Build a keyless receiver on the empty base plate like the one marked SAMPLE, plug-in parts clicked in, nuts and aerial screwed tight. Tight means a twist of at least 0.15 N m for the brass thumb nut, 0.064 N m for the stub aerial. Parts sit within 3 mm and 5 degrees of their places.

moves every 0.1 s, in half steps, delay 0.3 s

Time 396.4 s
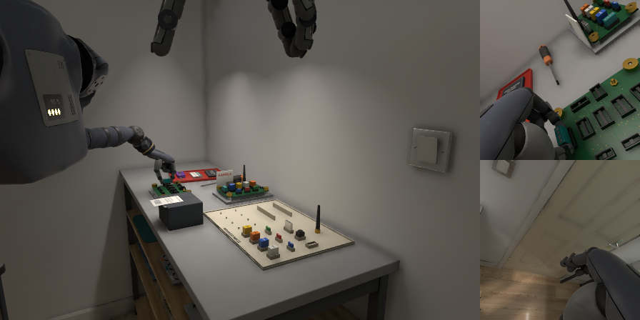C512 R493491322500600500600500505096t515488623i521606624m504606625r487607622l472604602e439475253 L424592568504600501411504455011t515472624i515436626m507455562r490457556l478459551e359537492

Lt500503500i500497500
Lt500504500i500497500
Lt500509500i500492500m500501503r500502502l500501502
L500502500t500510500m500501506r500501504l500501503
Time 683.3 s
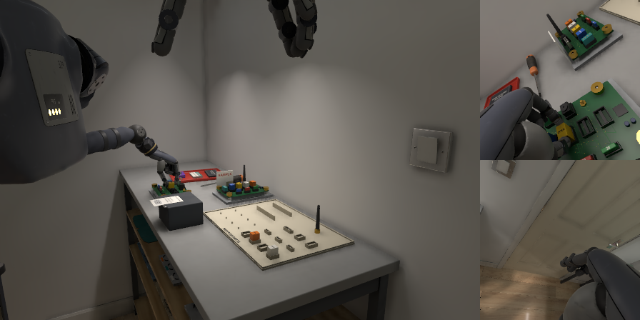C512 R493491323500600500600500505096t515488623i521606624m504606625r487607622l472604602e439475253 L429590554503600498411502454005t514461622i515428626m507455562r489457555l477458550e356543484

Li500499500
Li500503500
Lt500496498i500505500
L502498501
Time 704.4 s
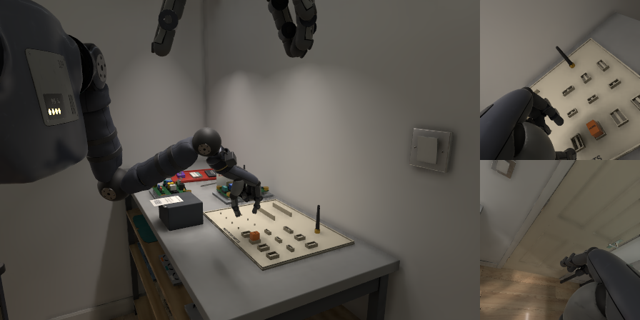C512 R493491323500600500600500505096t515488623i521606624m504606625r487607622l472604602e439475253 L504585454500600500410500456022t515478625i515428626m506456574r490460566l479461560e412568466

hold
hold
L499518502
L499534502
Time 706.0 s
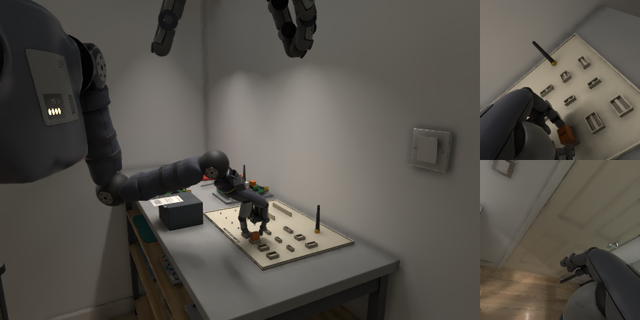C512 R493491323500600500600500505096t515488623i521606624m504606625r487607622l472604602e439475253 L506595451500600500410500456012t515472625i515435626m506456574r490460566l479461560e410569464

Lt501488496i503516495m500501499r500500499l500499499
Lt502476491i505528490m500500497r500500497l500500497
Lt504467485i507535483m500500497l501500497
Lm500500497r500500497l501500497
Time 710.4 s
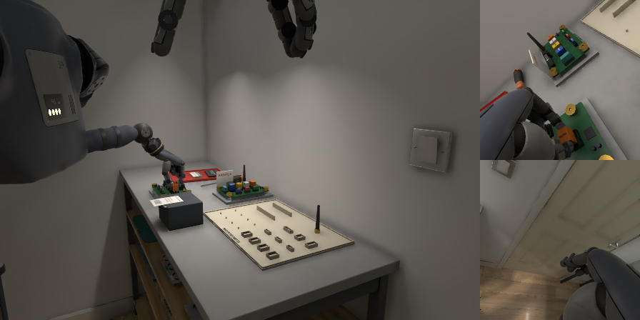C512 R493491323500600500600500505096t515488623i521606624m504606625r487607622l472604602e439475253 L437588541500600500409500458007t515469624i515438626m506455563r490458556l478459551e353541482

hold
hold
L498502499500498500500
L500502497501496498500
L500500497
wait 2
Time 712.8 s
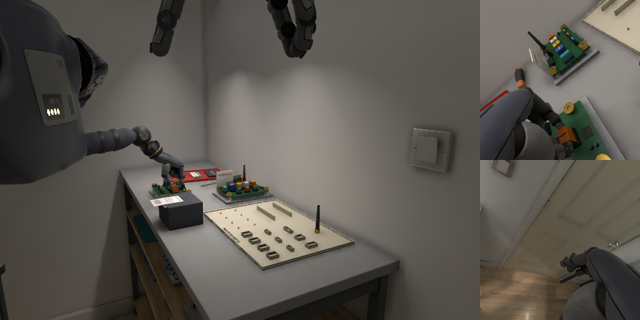C512 R493491322500600500600500505096t515488623i521606624m504606625r487607622l472604602e439475253 L437590540502600502410502457007t515468624i515439626m506455563r490457556l478459551e353542480

L496528499
L494528501
hold
hold
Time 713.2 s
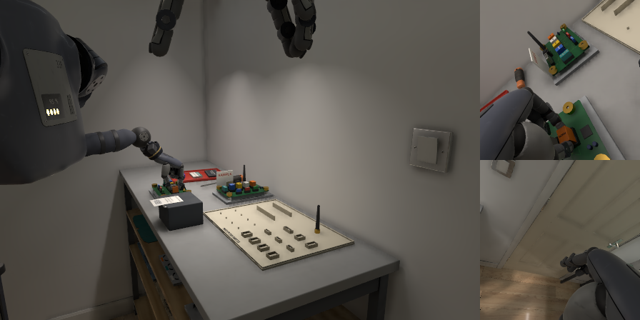C512 R493491322500600500600500505096t515488623i521606624m504606625r487607622l472604602e439475253 L437591540502600502410503457006t515468624i515438626m506455563r490457556l478459551e353543479

L497510500
L502498501t503472488i506532485
L502498501t501490497i502512496
Lt500501500i500499500
Lt500501500i500498500
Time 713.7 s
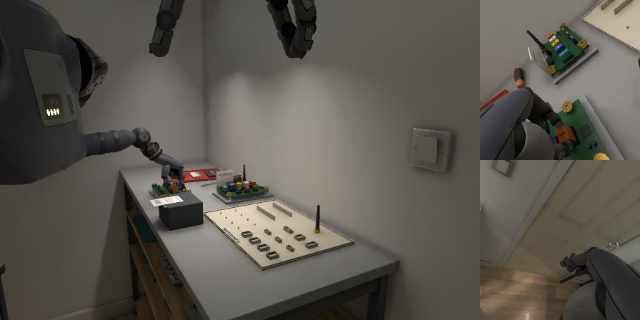C512 R493491322500600500600500505096t515488623i521606624m504606625r487607622l472604602e439475253 L436591540501600502410502457006t515467623i515437626m506455563r490457556l478459551e353542480

Lt500502500i499497500
Lt500503500i499497500
Lt500506500i500495499m500502503r500502504l500500503
Li500497499m500501504r500501503l500501503
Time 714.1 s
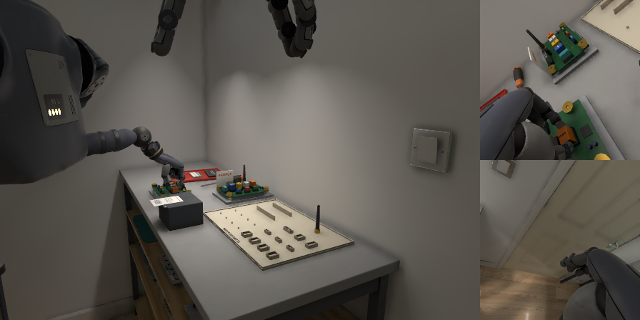C512 R493491323500600500600500505096t515488623i521606624m504606625r487607622l472604602e439475253 L436591540501600501410501457010t515470624i515435626m506455563r490457556l478459551e353542480

Lt500503500m500501507r500502507l501502506
Lm500500506r500501504l500501503
Lm500499504l500500503
L500498500i500501500m500500502r500500502l500500502
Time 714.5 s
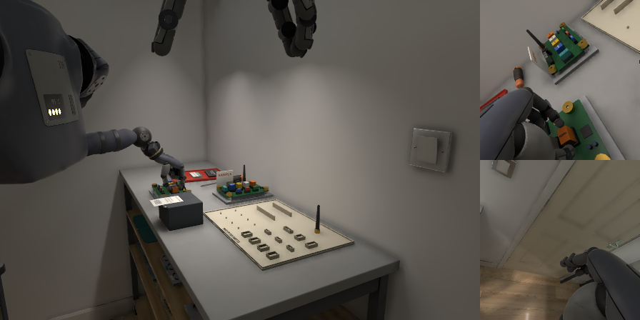C512 R493491323500600500600500505096t515488623i521606624m504606625r487607622l472604602e439475253 L437591541501600501410501457016t515475624i515431625m506456565r490459558l478459553e353542480

L500492500m500500503r500500502
L500476500t500499501r500500502
L500462500r500500502l500500501
L500472500m500500501r500500502
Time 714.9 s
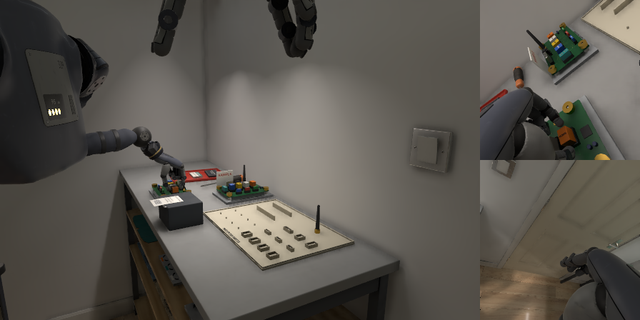C512 R493491323500600500600500505096t515488623i521606624m504606625r487607622l472604602e439475253 L437590540501600501410501457017t515476624i515430625m506456571r490460563l478460558e353542480

hold
L500500500l501501501
hold
hold
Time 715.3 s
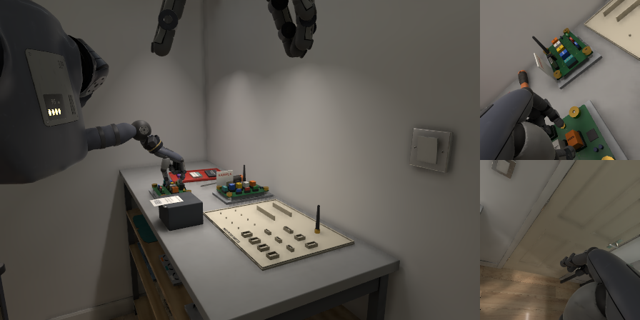C512 R493491323500600500600500505096t515488623i521606624m504606625r487607622l472604602e439475253 L437585540501600501410502457016t515475625i515431625m507456574r490460566l478460559e352540481

Lt500504500i500495501
Lt499515502i499483502
Lt500528500i500471500
Lt500531498i500471497
Lt501523497i501481497
hold
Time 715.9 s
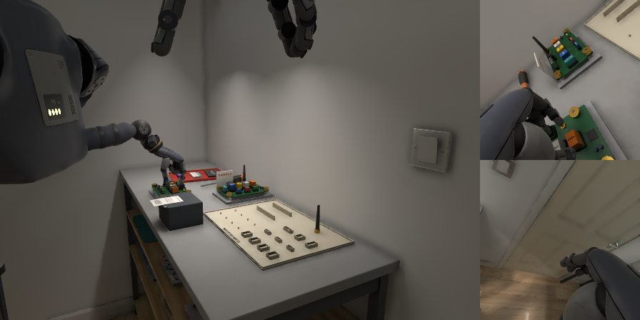C512 R493491323500600500600500505096t515488623i521606624m504606625r487607622l472604602e439475253 L437585540501600501410501457024t515480625i515424627m507456574r490460566l479461560e352540481

hold
hold
L516488489500502500500t500497501i500504501
L535476477500504500500t500488501i500512501
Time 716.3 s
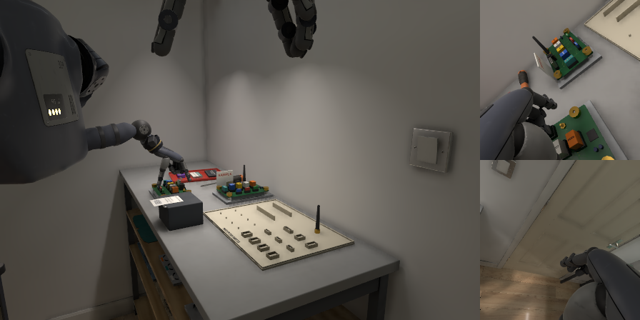C512 R493491323500600500600500505096t515488623i521606624m504606625r487607622l472604602e439475253 L437585540501600501410501457070t515511623i515396624m507456574r490460566l479461560e352540481

L552476464500506500500t500485500i500512500
L564482458500506500500t500488499
L571486453500506500500t500491494i500509488
L575488451498508499500t500489487i500512482
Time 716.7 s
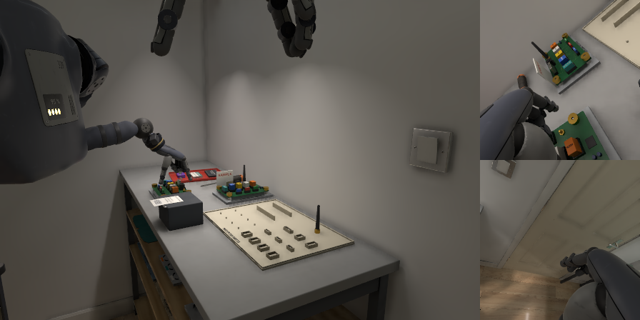C512 R493491323500600500600500505096t515488623i521606624m504606625r487607622l472604602e439475253 L440582538501600501409502458063t515508624i515403626m507456574r490460566l479461560e353540482

L575490451498508499500t501489484i501510484
L575490451500508500500t501490488i502509492
L575492451499508502500t501489494i502510499
L576494450500508500500t500490498i501512500
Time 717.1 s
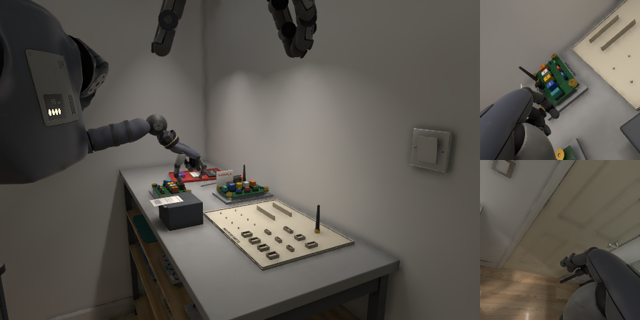C512 R493491323500600500600500505096t515488623i521606624m504606625r487607622l472604602e439475253 L458579527501600501407502463034t516488615i515421611m507456574r490460566l479461560e363543489

L576496450500508500500t501490499i500505500
L573496450498508499500i500505500
L575496451498506499500t501495500
L575496451500506500500t499502500i500502499e574514511
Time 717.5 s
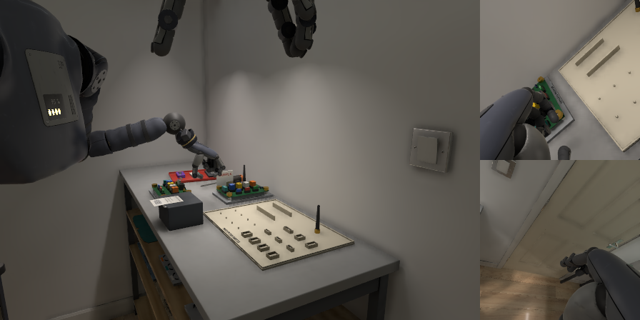C512 R493491323500600500600500505096t515488623i521606624m504606625r487607622l472604602e439475253 L474577516501600501405501469016t517476607i517434608m507456574r490460566l479461560e376546495

L575498451500508500500t500497498i502509496m500500498r500500498l500499498e575514507
L575498451500508500500t500499500i500501500m500500501r499500500l500499500e576512502
L574498448500508500500t501493497i501507497m500500499r500500499l500500499
L574498448498508499500t500500501i499496502m500500501r500500501l500501501
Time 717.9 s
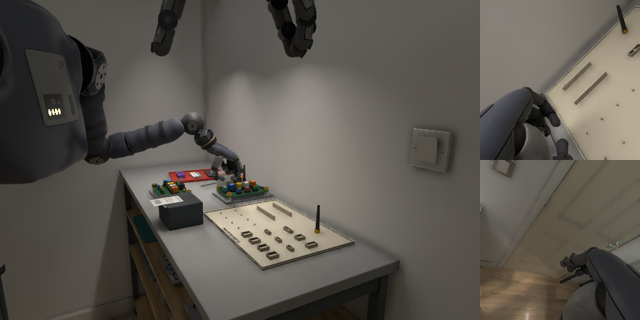C512 R493491323500600500600500505096t515488623i521606624m504606625r487607622l472604602e439475253 L491576505500600501403501474010t517471606i518436607m507456574r490460566l479461560e392548499

L575500451498508499500
L575500451500508500500l500500501
L573500450500508500500
L574500448498506499500
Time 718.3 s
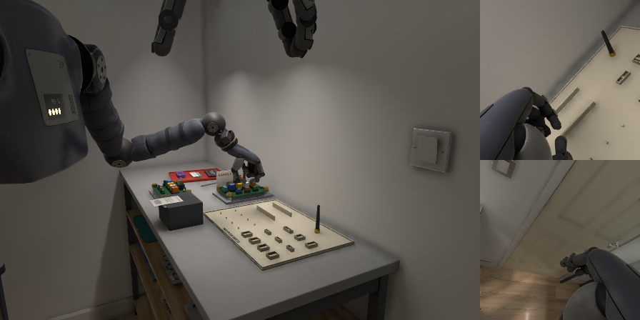C512 R493491323500600500600500505096t515488623i521606624m504606625r487607622l472604602e439475253 L508576494500600500402500480004t518467605i518440606m507457573r490460566l479461559e410551497

L576502450500506497500
L575502451501508498500
L573504450500508500500
L573504450500508500500
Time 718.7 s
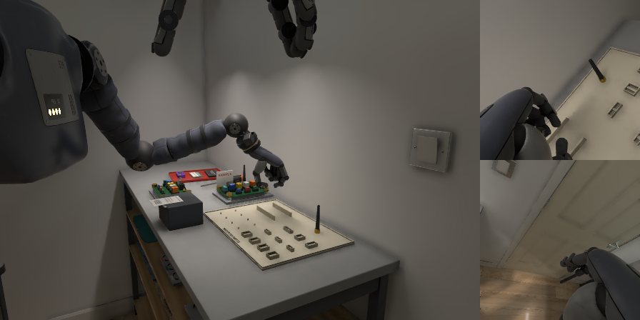C512 R493491323500600500600500505096t515488623i521606624m504606625r487607622l472604602e439475253 L523576485500600500401500485007t517469606i518437608m507457574r490460566l478461560e423552493

L572506452498508499500
L567508455498506499500
L555510464501504498500
L541510473501504498500
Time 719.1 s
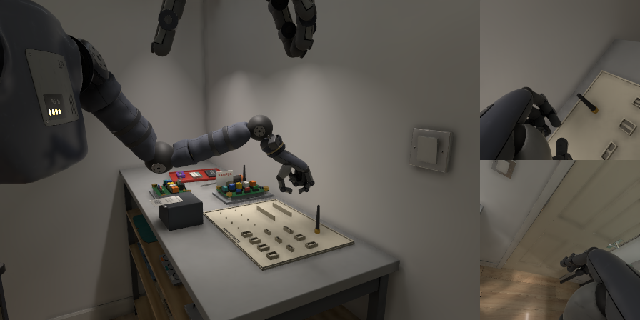C512 R493491323500600500600500505096t515488623i521606624m504606625r487607622l472604602e439475253 L541577473499600500400499492007t517469606i518437608m507457574r490460566l478461560e443550482

L521508486
hold
hold
hold
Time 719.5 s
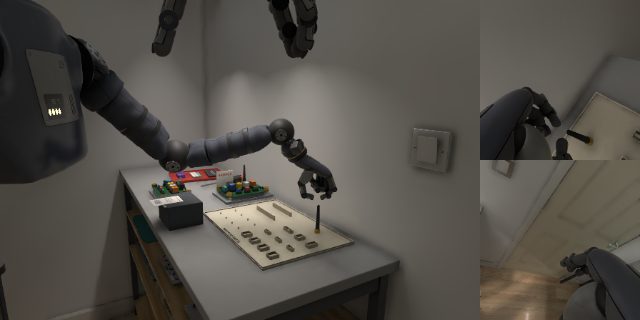C512 R493491323500600500600500505096t515488623i521606624m504606625r487607622l472604602e439475253 L552580465499600500400499495007t517469606i518437608m507457574r490460566l478461560e451548476

hold
hold
L500514503
L500528503
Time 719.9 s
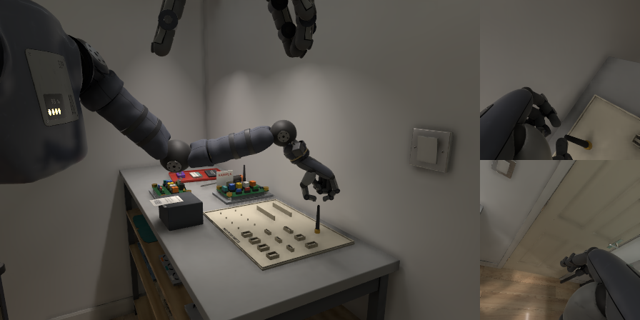C512 R493491323500600500600500505096t515488623i521606624m504606625r487607622l472604602e439475253 L553580465500600500400500495007t517469606i518437608m507457574r490460566l478461560e451548476

L499530502
L500520500
L500510500
hold
